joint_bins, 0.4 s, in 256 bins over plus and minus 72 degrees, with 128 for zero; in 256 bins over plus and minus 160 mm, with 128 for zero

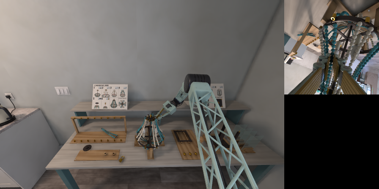R joints 12 64 71 44 91 -160, 852 66 253, -37 79 -50, -82 -52 -22, 10. Torso joints 192. Base. Camera 72 209 907, 91 -1 -42, -1 -100 0

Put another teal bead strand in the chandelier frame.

128 129 128 128 127 128 0 128 128 128 128
